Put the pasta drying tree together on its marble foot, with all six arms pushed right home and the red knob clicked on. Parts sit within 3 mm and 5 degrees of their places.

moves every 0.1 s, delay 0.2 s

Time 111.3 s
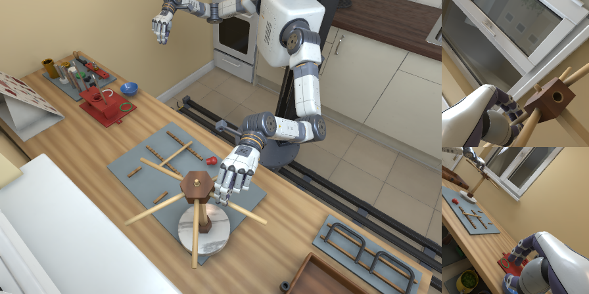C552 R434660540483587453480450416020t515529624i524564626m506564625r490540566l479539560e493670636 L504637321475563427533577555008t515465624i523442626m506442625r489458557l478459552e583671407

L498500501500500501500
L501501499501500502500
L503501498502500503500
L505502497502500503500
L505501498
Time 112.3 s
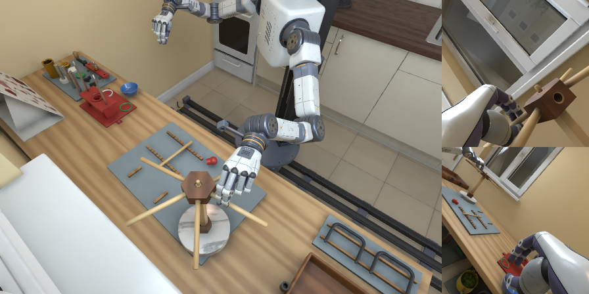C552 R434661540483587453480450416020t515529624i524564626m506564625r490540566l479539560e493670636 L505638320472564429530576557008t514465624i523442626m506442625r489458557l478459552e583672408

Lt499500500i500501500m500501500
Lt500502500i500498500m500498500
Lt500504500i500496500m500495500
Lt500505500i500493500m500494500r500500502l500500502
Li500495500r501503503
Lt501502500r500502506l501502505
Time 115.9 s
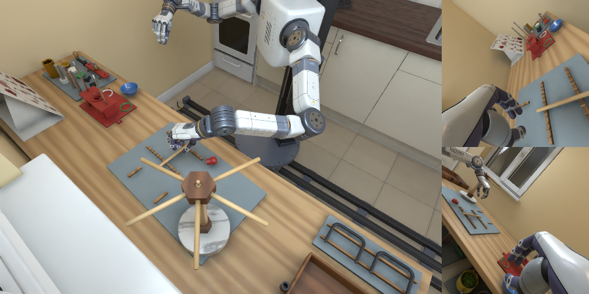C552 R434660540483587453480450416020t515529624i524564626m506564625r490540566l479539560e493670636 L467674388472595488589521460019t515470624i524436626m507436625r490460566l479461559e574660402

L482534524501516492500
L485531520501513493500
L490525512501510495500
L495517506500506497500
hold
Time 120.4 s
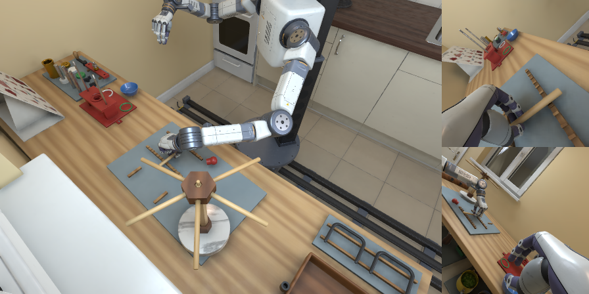C552 R434661540483587453480450416020t515529624i524564626m506564625r490540566l479539560e493671636 L456700402486599498573509432008t515465624i524443626m506442625r490458557l478458552e553668411

L517466488503489509500
L523463483504487511500
L526463480504487513500
L526463479504488513500
L526463478504488513500
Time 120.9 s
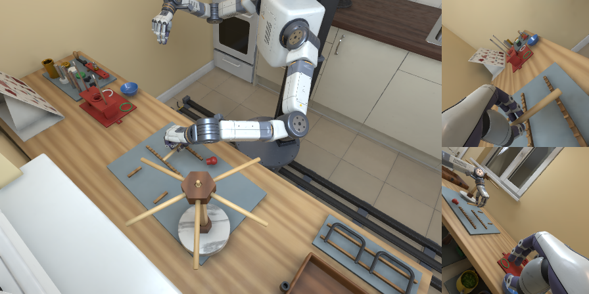C552 R434660540483586453480450416020t515529624i524564626m506564625r490540566l479539560e493671636 L463684397472596499581523446008t515465624i524443626m506442625r490458557l478458552e565667407

L527462477504487513500
L527461476505487513500
L526461475505488513500
L525461474505489513500
L524461473504488513500
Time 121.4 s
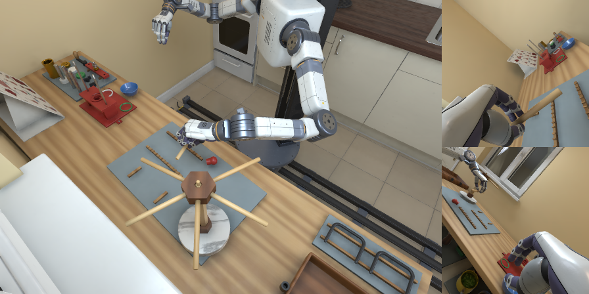C552 R434660540483586453480450416020t515529624i524564626m506564625r490540566l479539560e493671636 L477661383448585497582549469008t515465624i524443626m506442625r490458557l478458552e590663403

L522462472505488513500
L520463470505489514500
L518467468505490513500
L514474469505490512500e499503501
L509485473504492509500
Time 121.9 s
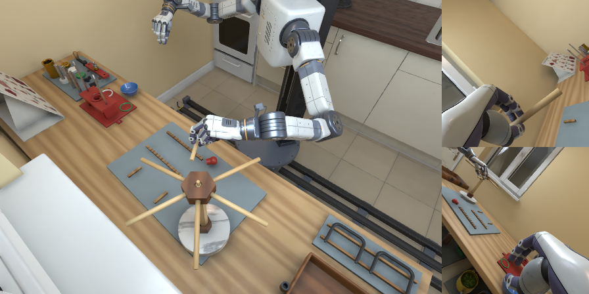C552 R434660540483586453480450416020t515529624i524564626m506564625r490540566l479539560e493671636 L488641368430571492571569490008t515465624i524443626m506442625r490458557l478458552e595667406

L505494480503495506500
L501499489502497504500
L500500496
hold
hold
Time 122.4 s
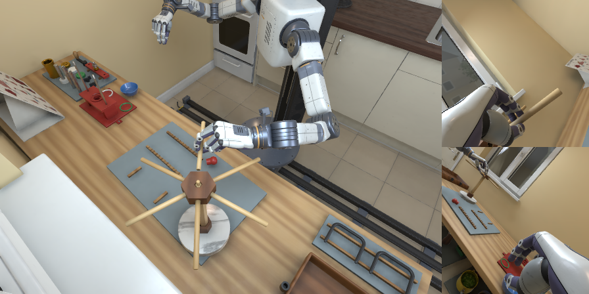C552 R434661540483587453480450416020t515529624i524564626m506564625r490540566l479539560e493671636 L490637359424564489564577500008t515465624i524443626m506442625r490458557l478458552e594668406

L500501497499499499500
L500502493499498499500
L501501491500498500500
L501500491500498500500
L500499492
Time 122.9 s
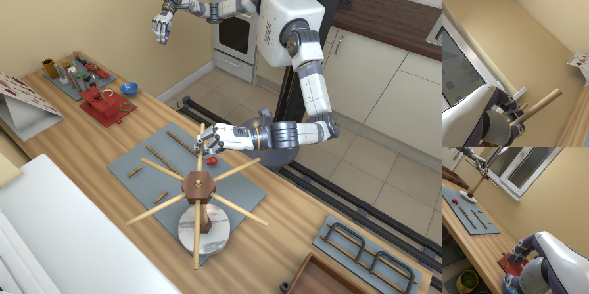C552 R434660540483587453480450416020t515529624i524564626m506564625r490540566l479539560e493671636 L490637357424564487565576501008t515465624i524443626m506442625r490458557l478458552e594668406

L500500492
L500500492
L500500492
L500500493t500491497i498506498m500504498r500499499
L500500493
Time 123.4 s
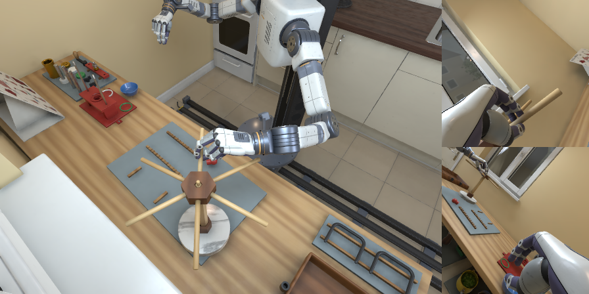C552 R434660540483587453480450416020t515529624i524564626m506564625r490540566l479539560e493671636 L490637352424564486565576502008t515465624i524443626m506442625r490458557l478458552e593667405

L500500493
L500499493
L500500493
L500500493
L500500495
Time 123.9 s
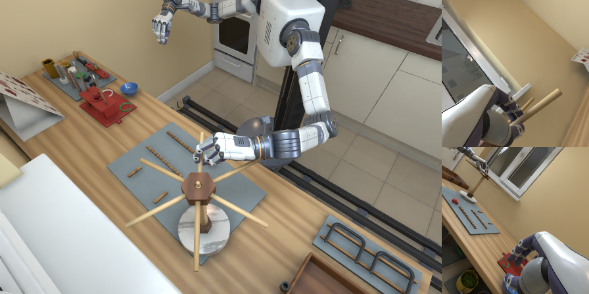C552 R434660540483587453480450416020t515529624i524564626m506564625r490540566l479539560e493671636 L490637348425564486565576502008t514465624i523443625m506442625r490457557l478458552e591665404

hold
L501501501499500500500
L501502503498500500500
L500503505497500500500
L500502506497500500500
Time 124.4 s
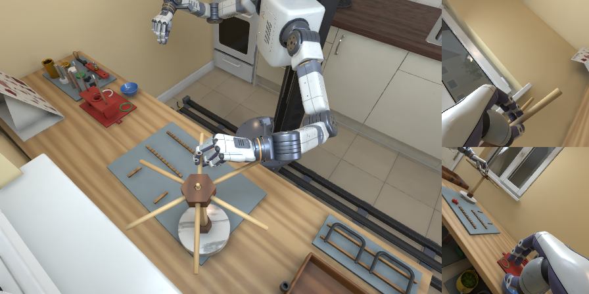C552 R434661540483587453480450416020t515529624i524564626m506564625r490540566l479539560e493671636 L490637348424564486565576501008t515465624i523443625m506442625r490457557l478458552e590664404

L500501504498500500500
hold
hold
Lt501493498i500504499m500503499
Lt500498500i500501500m500501500
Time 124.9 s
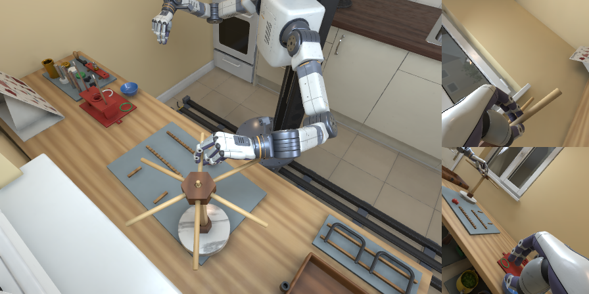C552 R434660540483587453480450416020t515529624i524564626m506564625r490540566l479539560e493671636 L490638349424563483565576498008t514465624i523443625m506442625r490457557l478458552e591666405

Lt500501500i500499500m500499500
Lt500503500i499497500m500497500
Lt500505500i500495500m500495500
Li500496500
Lt500502500i500496500m500497500r500501502l500501502
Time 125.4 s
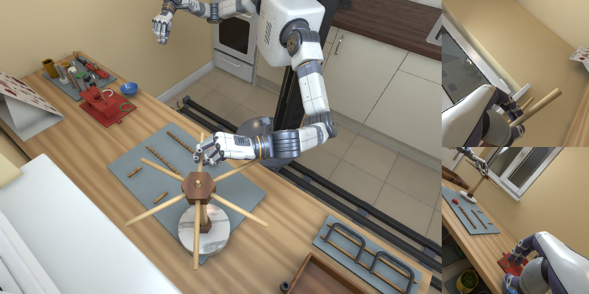C552 R434660540483587453480450416020t515529624i524564626m506564625r490540566l479539560e493671636 L490638349424563484565576498012t514468624i523441626m506440625r490457557l478458552e591666405

Lr501503504l501502505
Lt501500500m500499500r500502506l500501504
Lr500500504l500500503
L501499501t501503500i501497500m500497500r500501503l500500502
L507494502r500500502
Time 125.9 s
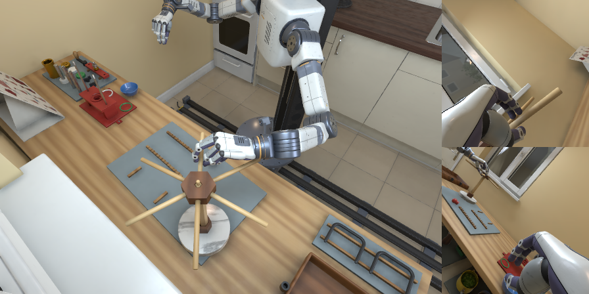C552 R434660540483587453480450416020t515529624i524564626m506564625r490540566l479539560e493671636 L490638349424563484565576498020t515471624i523436626m506436625r490460562l478460556e591666405

L515488504t500502500r500500502l500500502
L519485505503498499500r500500502
L519488507507496498500r500500502e517496501
L516494509512494497500l501501501
L513500511514492497500t500505500i500495500m500495500
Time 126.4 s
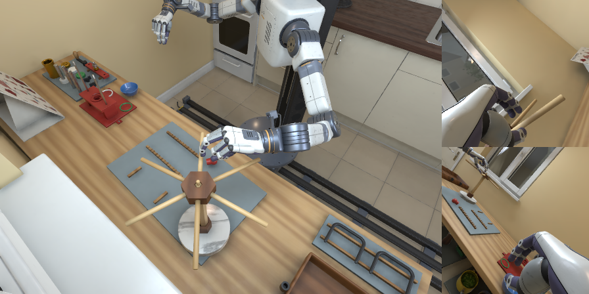C552 R434660540483586453480450416020t515529624i524564626m506564625r490540566l479539560e493671636 L497633352426565484565576503025t515473624i524433626m506433625r490460565l478460559e596665405

L510506512515490496500t500511500i500489500m500488500
L507510514515489496500
L505512515515488496500t500507500
L503514516515488496500
L502516517514488496500
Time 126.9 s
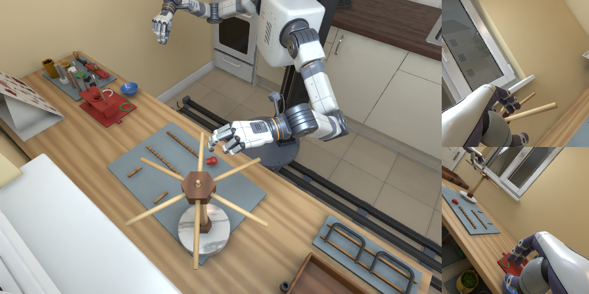C552 R434660540483587453480450416020t515529624i524564626m506564625r490540566l479539560e493671636 L503636358433573490567566534046t515484624i524423626m506422625r490460566l479461559e604668408

L501517518514487496500
L500519519513487497500
L499520520512486497500
L499523521512485497500
L499523522511485498500
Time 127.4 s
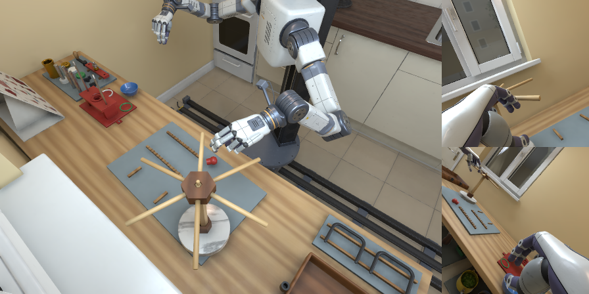C552 R434660540483587453480450416020t515529624i524564626m506564625r490540566l479539560e493671636 L504645367439579493560552561048t515485625i524422626m506421625r490460566l479461559e607671411

L499526523511485498500e502508506
L498528523511484498500
L498530524510484499500
L499532525509484499500
L500534525508483500500
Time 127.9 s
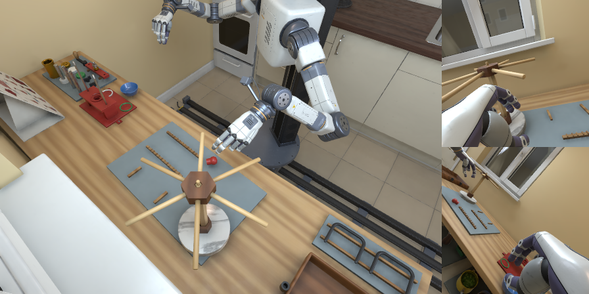C552 R434660540483587453480450416020t515529624i524564626m506564625r490540566l479539560e493670636 L503660380444583492538534586048t515485625i524422626m506421625r490460566l479461559e607677415

L500537525508483501500
L500541526508483502500e494520515
L500544525507483502500e494522518
L500544521506484502500e494524521
L499542517506486503500e493524523
